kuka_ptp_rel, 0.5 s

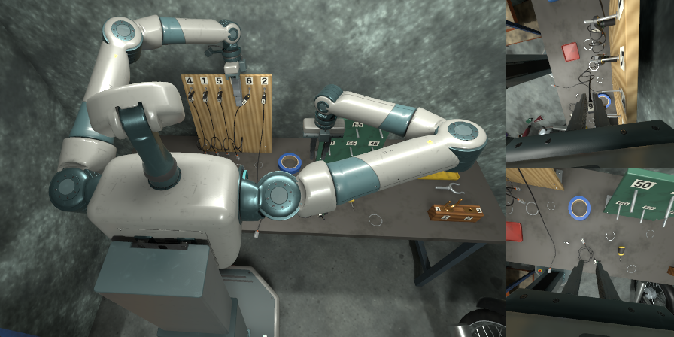R joints 121 76 -123 136 93 -83 57, 404 -388 306, 0 0 -100, 0 -100 0, 30. L joints 115 -1 -119 70 137 -76 146, 607 -89 387, -21 -9 -97, 98 -1 -21, 14. Torso joints 839. Base. Camera -282 -230 1131, 60 7 -80, 6 -100 -5

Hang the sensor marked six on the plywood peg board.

L: PTP_REL {A1 -0.68, A2 0.10, A3 0.01, A4 -0.97, A5 -0.85, A6 0.67, A7 -0.80}
L: GRIP(0.2)
